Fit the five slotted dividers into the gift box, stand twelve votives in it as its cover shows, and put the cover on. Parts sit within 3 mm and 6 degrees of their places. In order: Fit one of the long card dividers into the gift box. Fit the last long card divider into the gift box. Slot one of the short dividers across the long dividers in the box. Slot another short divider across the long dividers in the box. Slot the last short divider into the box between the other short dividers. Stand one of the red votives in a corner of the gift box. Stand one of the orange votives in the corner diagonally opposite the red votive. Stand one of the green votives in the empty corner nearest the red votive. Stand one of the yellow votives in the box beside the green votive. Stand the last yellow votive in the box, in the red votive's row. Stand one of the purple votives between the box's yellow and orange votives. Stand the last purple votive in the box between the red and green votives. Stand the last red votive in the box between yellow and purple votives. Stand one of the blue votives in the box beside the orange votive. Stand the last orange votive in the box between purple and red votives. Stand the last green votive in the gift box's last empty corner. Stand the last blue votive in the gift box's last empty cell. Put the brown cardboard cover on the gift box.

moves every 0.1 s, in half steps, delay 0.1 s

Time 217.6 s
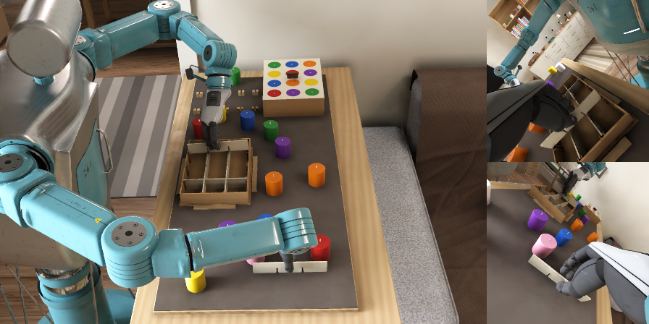C538 R506737466500600500508500600012t515533625i524561625m506560626e439684427 L464729561503600492514508599000t515460624i523446626m506448626e430683647

Rt500505500i500495500m500494500 L498508501498500504500
Rt500505500i500495500m500494500 L501510502501500507500
Rt500505500i500494500m500495500 L503508500499500506500
Rt500501499m500499499
Rt500505498i499498499m500498498 L500500500500500500500
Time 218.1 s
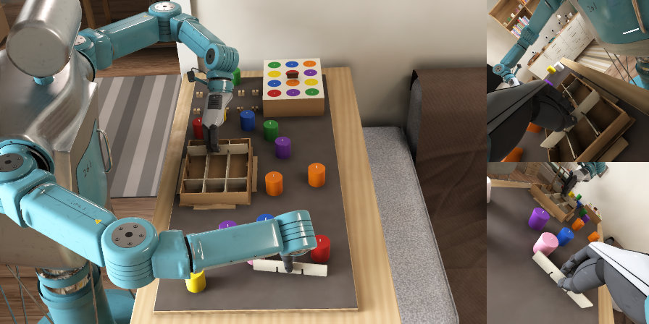C538 R506738466500600500508500600000t515539625i524554626m506553626e439684427 L464731561499600491514509599000t515460624i523446625m506448626e430685647

Rt500509496i498498498m500497497
Rt501512496i499498498m500495498 Lt498491497
Ri499497498
Rt501509497i499495498 L500502500
Rm499495497 L500512500
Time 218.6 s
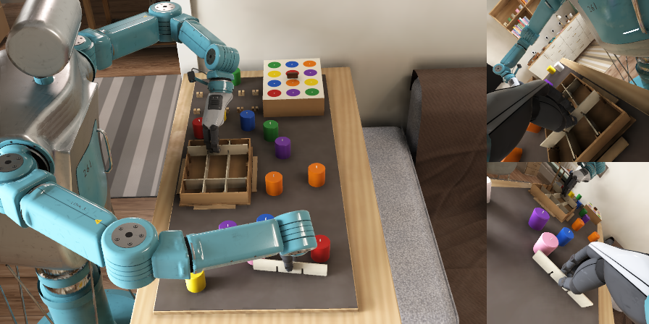C538 R506738466500600500508500600000t515540624i524554625m507553625e439684427 L464731561499600491514509599000t514460624i523446625m506448626e430684647

L503522500500500503500
L503524500
L500522500
L500514500
hold
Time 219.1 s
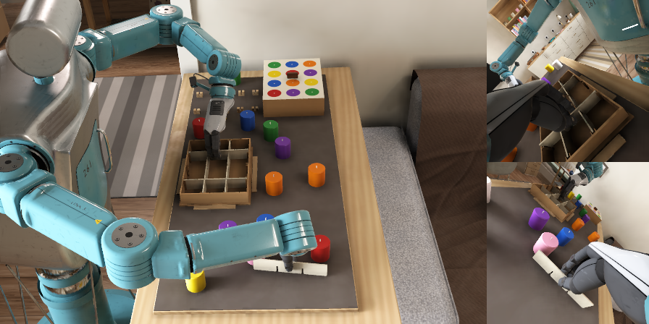C538 R506738466500600500508500600000t515540624i524554625m506553625e439684427 L464736561498600491513509599000t514460624i523446625m506448626e430687646

hold
hold
R500482500e502484499 L500502500t499495498i500502499m500503499
R500458500 L500504500t501500500i500501500m500501500
R500430500 Lt500501500i500499500m500499500
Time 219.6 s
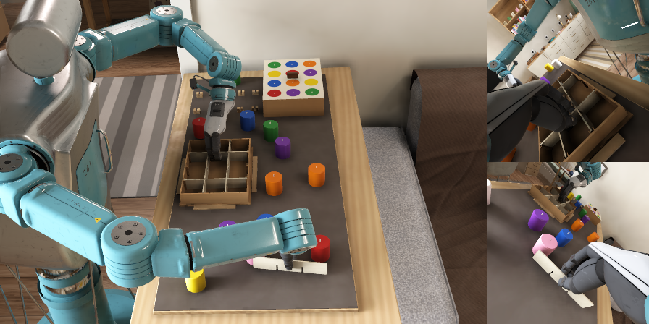C538 R506734465500600500508500600000t515540624i524554625m506553625e439682427 L464737561498600491513509599000t515461624i523446625m506448626e431687646

R498414507 L500500500t500502500i500498500m500498500
R484420534500498500500 L500480500t499502500i500497500m500497500
R468440565502496499500e491468489 L498452501t500503500i500497500m500497500e500474503
R457464586503496500500e492478491 L495426507502498499500t500508500i500492500m500491500
R452480595503496500500e496488495 L494416518t500512500i500487500m500486499
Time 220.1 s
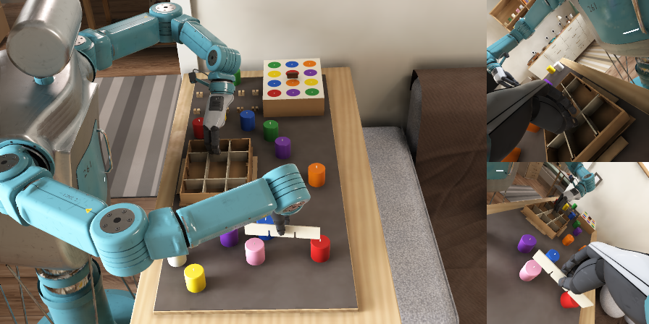C538 R500716477501600501506499600000t515540624i524554625m506553625e437673425 L464728561499600492513508599008t515465625i523441625m506443626e430683647

R451492598503496500500e501494502 L484434547504496499500t500516500i500484500m500483499
R451494598504496499500e502490506 L473460574506494501500t500518500i500483500m500482500
R450496599504496499500 L466482591506492501500t501515500i500487500m500486500
R450498599504496499500 L463496593506492501500
R451502598 L466514591507492499500
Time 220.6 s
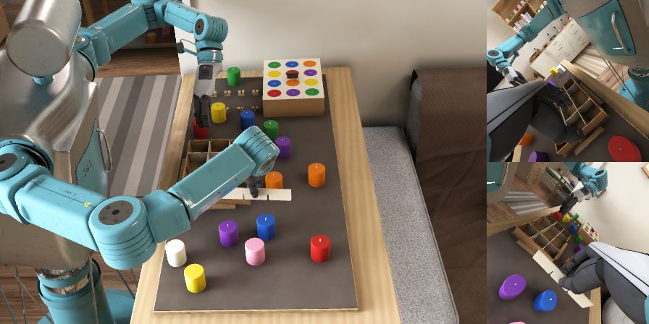C538 R487715503501600503502497600000t515540624i524554625m506553625e439671427 L457718580500600496507504600053t515488625i523419626m506419625e414678658

R451500598503496500500e521486535 L470524582507492499500
R453500599503496500500 L479534556
R451502598504496499500 L489536527504496502500
R453506597506496501500 L498526507
R453510597e525486558
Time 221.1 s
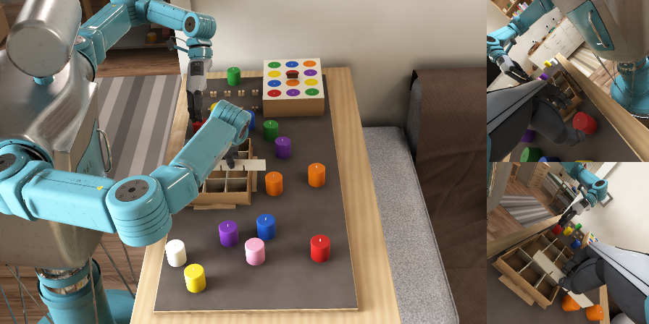C538 R474715529501600506499494600000t515540624i524554625m506553625e445669438 L452725593500600500502500600056t515489625i523418626m506418625e402680663

R453522594503496500500 L500500500
R458532584
R472542554503498500500
R488544523
R497530505
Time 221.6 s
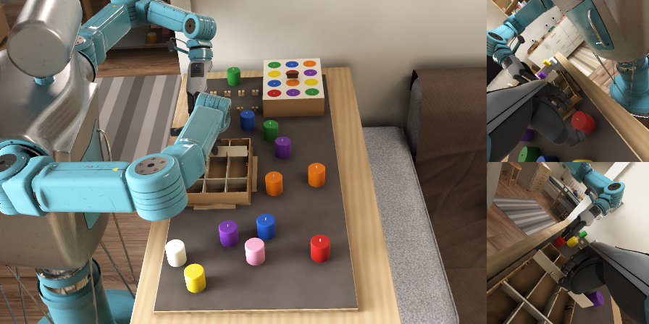C538 R465724547501600507497493600000t515540624i524554625m506553625e450670451 L452725593500600500503500600056t515489625i523418626m506418625e402680663

hold
hold
Rt500509497m500496499
R500500497502498499500 L500504500t500496500i500503500m500503500
R499504498501496494500 L500522500t500491500i500508500m500508500
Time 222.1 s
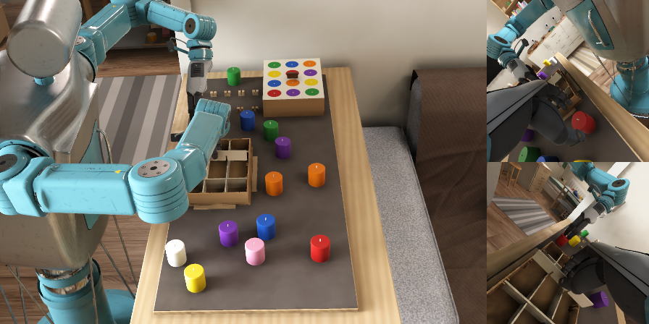C538 R465725547501600508497492600000t515540624i524554625m506553626e450671450 L452726593500600500503500600055t515488625i523419626m506418625e402680663

R498508501501494492500 L500538500t500487500i500512500m500512500
R498510501e499494498 L500538500t500498500i500501500m500501500
R500512500e500498500 L500526500t500494499i500503499m500503499
R502514499 L500512500t500501500i500501500m500504500
R500516500502500499500 Lt500497500i500504500m500503500
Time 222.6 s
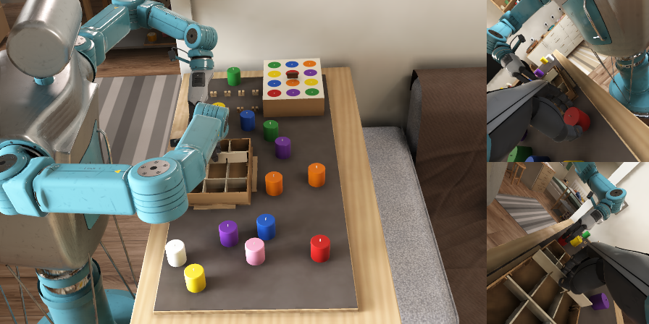C538 R465728547505600508494492599000t515540624i524554625m506553626e450671451 L452733592500600500503500600037t515479624i524427625m506427625e402682663

R498510501 Lt500494499i500504500m500502500
R497506500500500500500 Lt500489498i500505499m500503499
R498508501498500504500
R500512500499500508500 Lt501489498i499507499m500505499
R502510499
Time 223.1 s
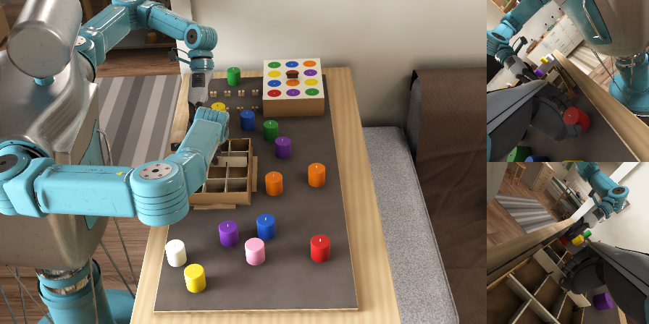C538 R465731547502600509494492599000t515540624i524554625m506553626e450673451 L452733593500600500503500600035t515478624i524428625m506428625e402682663

hold
Ri499496499m500495497
hold
R500498500
R500486500
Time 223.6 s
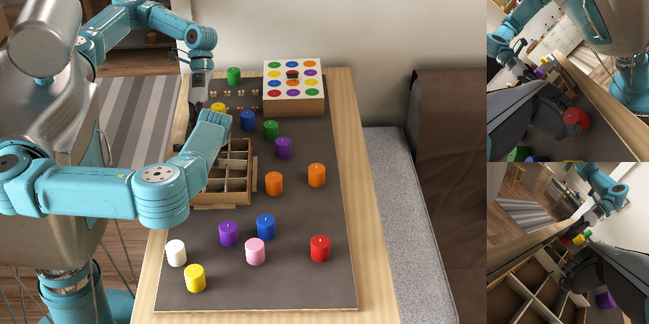C538 R465731547501600509494491599000t515540624i523554625m507553625e450674451 L452733593500600500503500600034t515478624i524429626m506429625e402682663

R500472500
R500464500
R500468500500500497500
R498484501501500492500
R497498500501502486500
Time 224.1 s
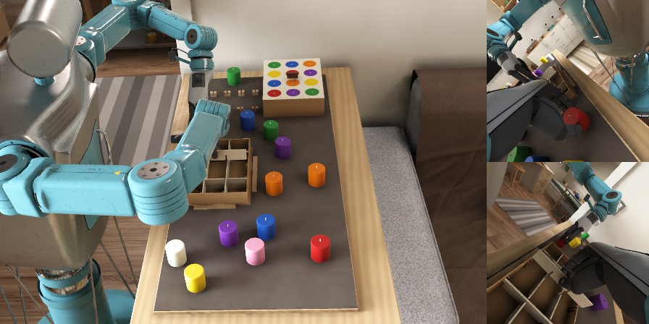C538 R465724547504600509494491599000t515540624i523554625m507553625e449670450 L452733593500600500503500600035t515478624i524429626m506429625e402682663

R499506498502502483500e495474497
R497506500502500483500
R498502501501500489500
L500502500
hold
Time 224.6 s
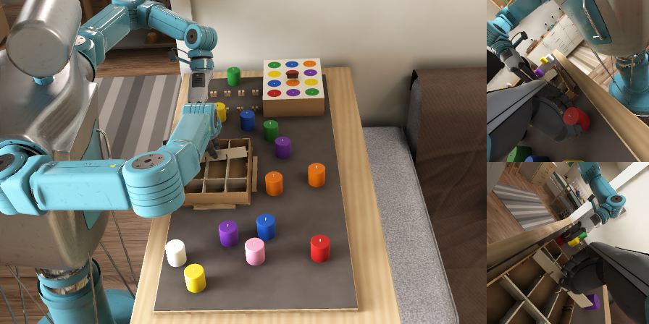C538 R465725547515598510494491599000t515540624i523554625m507553625e448666449 L452733593500600500503500600034t515478624i524429626m506429625e402681663

hold
R500508500501500510500
R503516500501498517500
R503520500
R500518500
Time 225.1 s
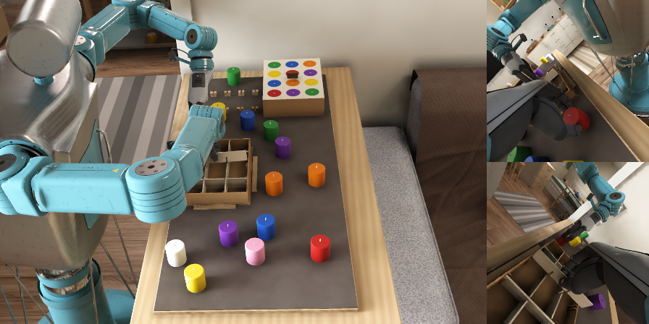C538 R465728547508599511494490599000t515540624i523554625m507553625e449670449 L452733592500600500503500600034t515478624i524429626m506429625e402682663

R497514500
R497508500
R500508500501500504500
R501510502501500507500
R501508502499500506500
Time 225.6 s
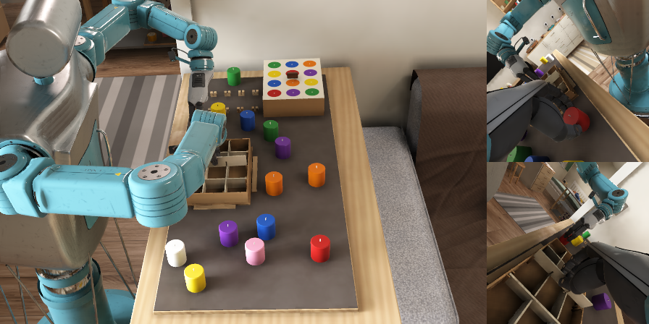C538 R464731547505599511494489599000t515540624i523554625m507553625e450673450 L452733593500600500503500600034t515478624i524429626m506429625e402682663

hold
hold
hold
hold
R500512500
R500522500500502497500
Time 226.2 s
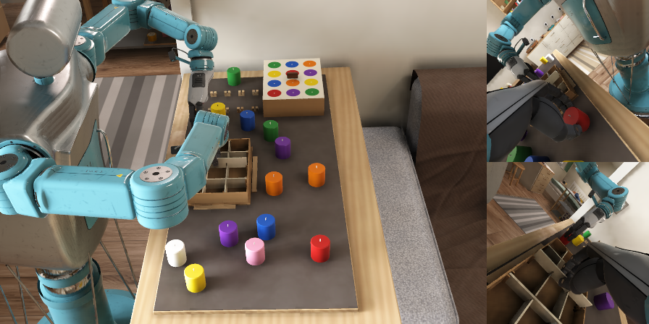C538 R465732547504599511494490599000t515540624i523554625m507553625e450674450 L452733593500600500503500600034t515478624i524429626m506429625e402681663

R499526498
R500522500
R502514499
hold
R500500500
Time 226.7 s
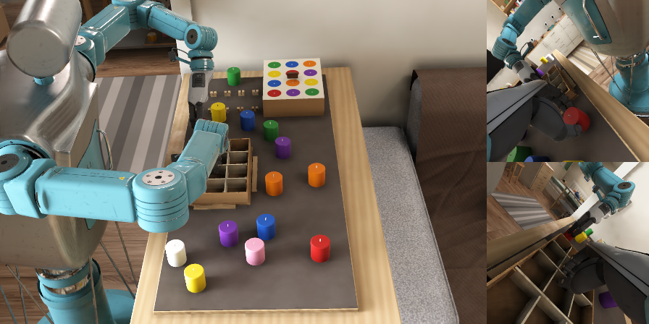C538 R465737547505599511495490599000t515540624i523554625m507553625e450676450 L452733593500600500503500600034t515478624i524429626m506429625e402682663

hold
Rt501506498i500497499m499496498 L500498500
R500502500t500502499i500499499m500499499 L500486500
R500504500t500499500i500501500m500501500 L500470500
Rt500499500i500502500m500501500 L500450500
R500498500t500498500i500502500m500502500 L502432499
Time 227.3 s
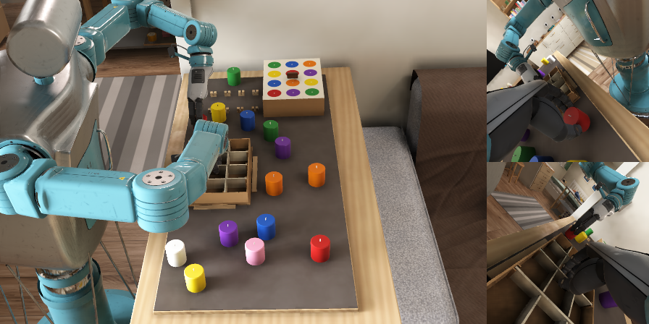C538 R465737547506599511495490599001t515539624i524555625m507554625e450676450 L452727593500600500503500600034t515478624i524429626m506429625e402680663

R500476500t500498500i500503500m500503500e499480498 L509422492
R503448500t500494500i500505500m500507500e496466495 L519422482e532478489
R513422494498502501500t500489500i500510500m500512500e494458492 L536442465
R525412487497502503500t500484500i500514500m500515500 L553466448t502489498m500505498
R556434474494504502500t500482500i500517500m500517500 L565488438
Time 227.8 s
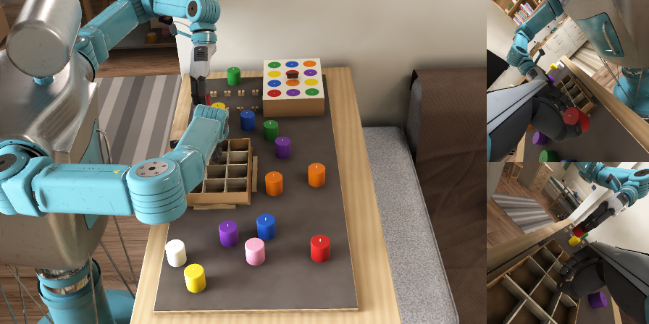C538 R467722546505599510496491599023t515528624i524566625m507566625e449668449 L459711586500600500503500600034t516478624i524429626m506429625e414676658

R585464461493506504500t500483500i500516500m500516500 L568496435499500498500
R597488453494506505500t500489500i500511500 L567504437
R598500452494504505500e506516516 L562512438e566496448
R597512453493504504500e509514526 L553530448e551504455
R588522458493506504500e510518534 L540546461e537514466
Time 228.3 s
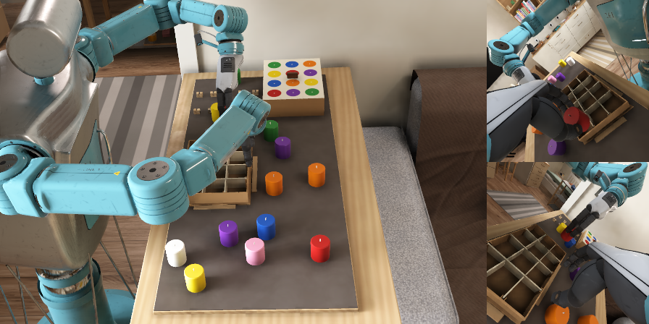C538 R491718534501600503500497600055t515512624i524582625m507582625e450671452 L476713570500600500503500600034t516478624i524429626m506429625e432676645

R562536472494506502500 L522550479e519520482
R534538485496504501500 L509538492e503516497
R513526494 L500522500e498508501
L498508501
hold
